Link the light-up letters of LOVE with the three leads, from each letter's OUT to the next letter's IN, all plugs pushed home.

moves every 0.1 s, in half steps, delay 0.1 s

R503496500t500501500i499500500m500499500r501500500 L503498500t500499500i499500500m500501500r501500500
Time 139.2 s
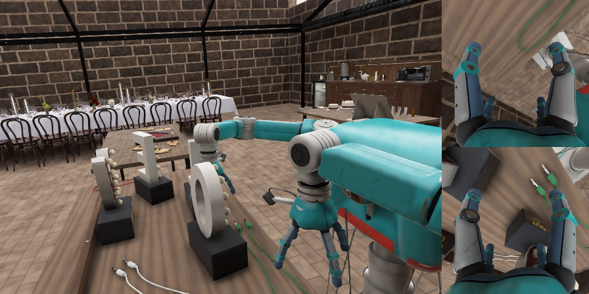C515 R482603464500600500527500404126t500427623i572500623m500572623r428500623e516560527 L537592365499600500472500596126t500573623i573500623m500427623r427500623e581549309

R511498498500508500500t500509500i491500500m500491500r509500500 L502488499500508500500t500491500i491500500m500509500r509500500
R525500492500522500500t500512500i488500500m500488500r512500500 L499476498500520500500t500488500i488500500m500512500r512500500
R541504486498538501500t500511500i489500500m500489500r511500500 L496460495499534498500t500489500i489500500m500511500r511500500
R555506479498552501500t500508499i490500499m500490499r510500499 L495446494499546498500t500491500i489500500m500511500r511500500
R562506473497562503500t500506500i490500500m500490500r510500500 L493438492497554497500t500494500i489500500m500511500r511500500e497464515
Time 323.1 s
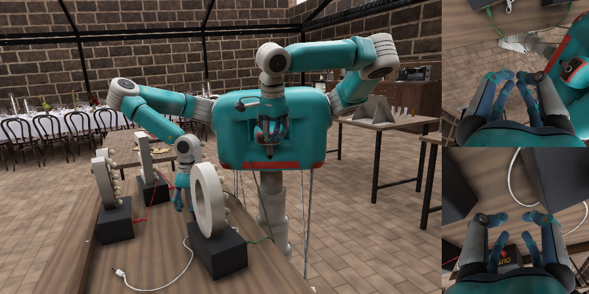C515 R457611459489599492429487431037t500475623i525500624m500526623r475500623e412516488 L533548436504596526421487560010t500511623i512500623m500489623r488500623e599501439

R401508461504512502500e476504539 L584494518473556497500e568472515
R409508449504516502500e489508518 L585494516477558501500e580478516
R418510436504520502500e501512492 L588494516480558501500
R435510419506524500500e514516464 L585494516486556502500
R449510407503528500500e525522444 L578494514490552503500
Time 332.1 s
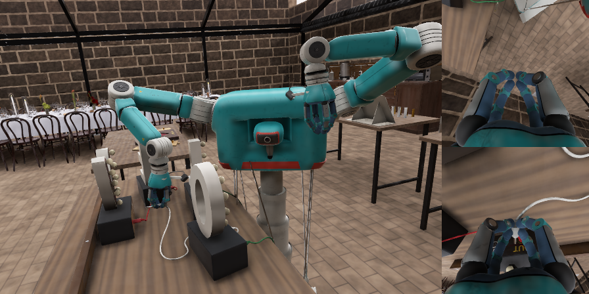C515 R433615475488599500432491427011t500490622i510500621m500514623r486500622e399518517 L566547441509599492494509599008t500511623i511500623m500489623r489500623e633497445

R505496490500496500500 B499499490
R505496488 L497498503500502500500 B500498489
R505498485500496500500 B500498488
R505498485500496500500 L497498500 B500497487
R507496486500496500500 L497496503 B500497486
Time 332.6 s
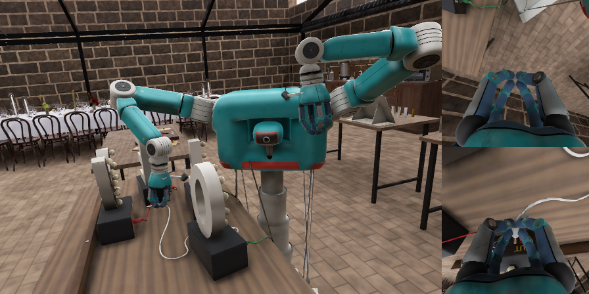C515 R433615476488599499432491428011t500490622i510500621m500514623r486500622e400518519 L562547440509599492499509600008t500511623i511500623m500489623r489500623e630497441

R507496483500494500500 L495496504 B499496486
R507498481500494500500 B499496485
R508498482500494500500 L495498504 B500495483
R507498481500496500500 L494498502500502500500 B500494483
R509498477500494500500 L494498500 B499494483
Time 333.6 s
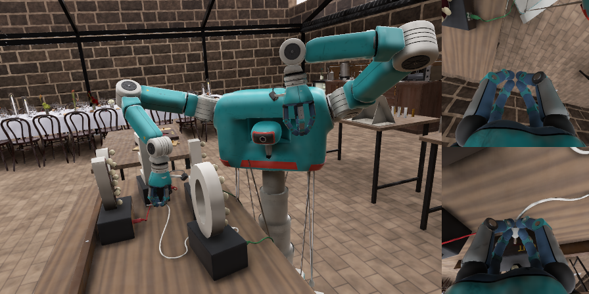C515 R432614478488599500430491429011t500490622i510500621m500514623r486500622e404518524 L550547440507599490512509599008t500511623i511500623m500489623r489500623e617497431

R514496470500492500500 B500489479
R514496470499492498500 L498496504 B500489479
R514498470499490498500 L497496505 B500488476
R511498470498492501500 L493498504 B501487476
R512498468500492500500 L494498502 B500486476
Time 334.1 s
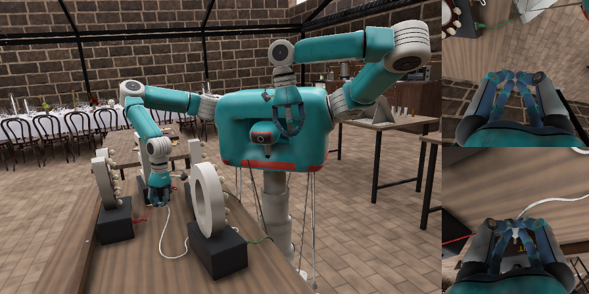C515 R432615478488599499431491428011t500490622i510500621m500514623r486500622e407519528 L542547440507599490521508597008t500511623i511500623m500489623r489500623e606497424

R512498465500490500500 L497498503 B500485478
R517496464500490500500e514498461 B500485475
R515496469500490500500 L497498505 B500483476
R516496463500490500500 L497498503 B499482477
R514498464498490501500 L497498505 B499482476
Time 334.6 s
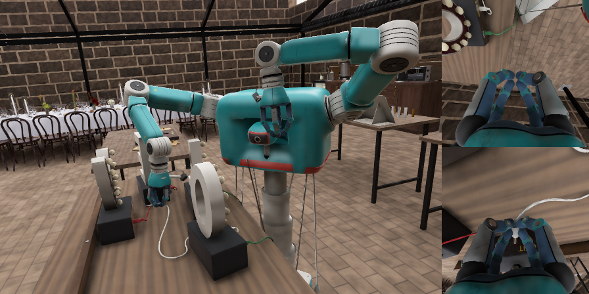C515 R432615478488599500430491429011t500490622i510500621m500514623r486500622e410519530 L534547440506599490529508595008t500511623i511500623m500489623r489500623e598497420

R517498467498490501500 L497496505 B499481474
R514498470500492500500 L494496505498502501500 B499480474
R514498464500492500500 L495498504 B499479475
R516496463500490500500 L498498504500500500500 B499478475
R516496463500488500500 B499477476
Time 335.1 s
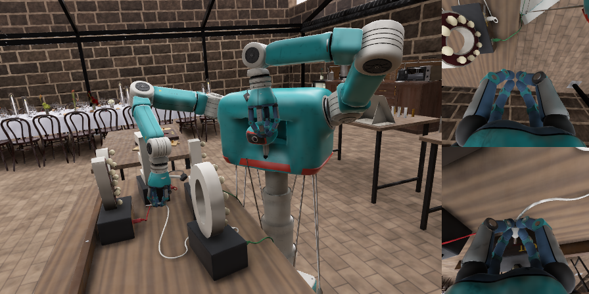C515 R432615478488599500430491429011t500490622i510500621m500514623r486500622e414521533 L525547442504599488539509592008t500511623i511500623m500489623r489500623e587497415

R517498462500488500500 L498498504 B499475476
R517498462500490500500 B498474476
R516498463499490498500 L498498504 B498473477
R517496464497490500500 L500496506 B498473473
R514496470498490501500e512500471 L495496510 B498471475
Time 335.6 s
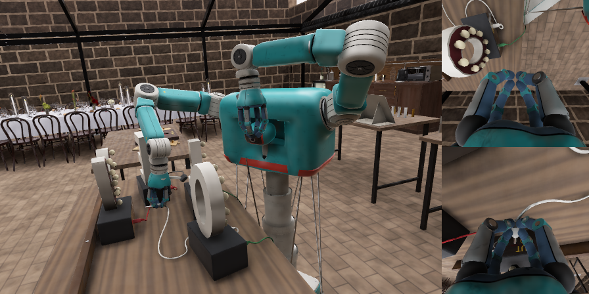C515 R432615477488599500431492429011t500490622i510500621m500514623r486500622e419523535 L518547444503599488547509588008t500511623i511500623m500489623r489500623e576497411

R515498466500490500500e514500467 B498470477
R517496462500490500500 B498469476
R517496464500490500500 L501498504 B498468478
R517498464500490500500 B497467478
R517498464498490501500 L500498506 B497466479
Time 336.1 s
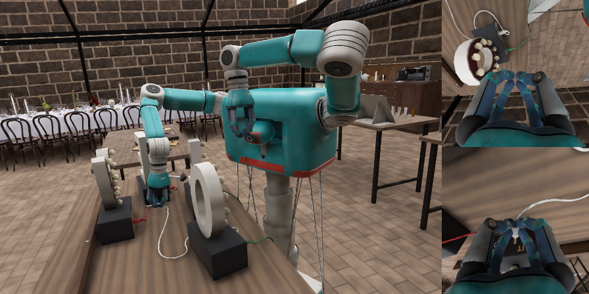C515 R432615477488599500430491429011t500490622i510500621m500514623r486500622e424524538 L509547447502599488556509583008t500511623i511500623m500489623r489500623e564496408

R518496469498490501500 L500496506 B497465474
R512496474500492500500 L495496507 B497464476
R512498468500492500500 B497463480
R517496464500490500500 L504498502500498500500 B497462479
R518496469500490500500 L504498505 B497461481
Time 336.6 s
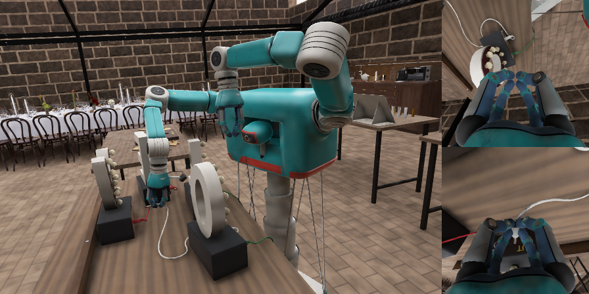C515 R431615477488599499430491429011t500490622i510500621m500514623r486500622e428526540 L502547450501599488563509578008t500511623i511500623m500489623r489500623e553496407

R515498469500490500500 L501498504 B497460482
R515498469500492500500 L501498504 B496459481
R515498474500492500500 L501498504 B496458482
R514496477498492501500e512500477 L501496504 B496458478
R509496479498494501500 L497496508 B497457480
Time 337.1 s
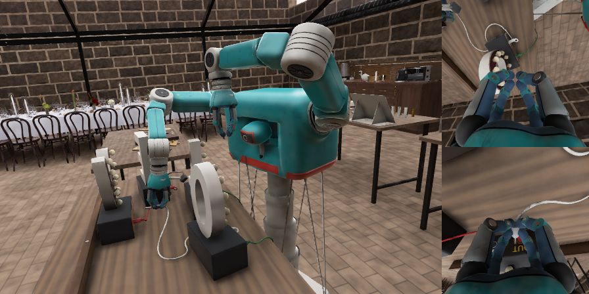C515 R432615475488599500432492427011t500490622i510500621m500514623r486500622e432529540 L497547454500599488567509574008t500511623i511500623m500489623r489500623e545496406

R512498474500494500500 L498498504e500492506 B497456485
R514496467500492500500 L504498499500498500500e504492502 B496455491
R520496465500490500500 L510496497500496500500 B495454490
R517496477500492500500 L507496502 B495454483
R506498492 L495498510500502500500 B496454478
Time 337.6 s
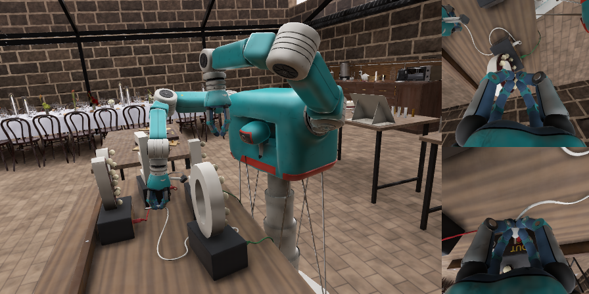C515 R433615473488599499433491426011t500490622i510500621m500514623r486500622e437530539 L494547456500599488570509571008t500511623i511500623m500489623r489500623e538495406

R502498493498498501500 L491498511500504500500 B496453482
R507498481498494501500 L498498501500500500500 B496452494
R518496466500490500500 L512496490500496500500 B496451495
R518494474 L513496497 B495451491
R506498489500496500500 B495451490
